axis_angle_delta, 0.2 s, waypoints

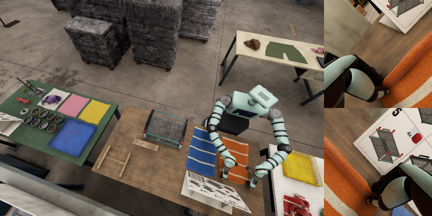R 718 -89 817, -1 1 -100, 100 1 -1, 2, tips 13 26 105, 19 40 105, 5 42 105. L 717 126 817, 0 0 -100, -100 -1 0, 1, tips 14 -27 105, 18 -41 105, 4 -42 106. Base. Camera 1001 -597 2125, -51 -15 -85, -31 95 2

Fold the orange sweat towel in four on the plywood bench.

right position: -3.2 0.0 5.0; rotation: -0.77 -0.48 0.41 0.6; gripper: 0.0; thumb: 0.2 2.3 -0.9; index: -0.3 -1.3 -0.6; middle: -0.1 -0.9 -0.4
left position: -3.2 0.0 5.0; rotation: -0.55 -0.04 0.84 0.6; gripper: 0.0; thumb: 0.1 -2.3 -0.9; index: -0.2 1.4 -0.7; middle: 0.0 0.7 -0.4
base: 0.0 0.1 0.0
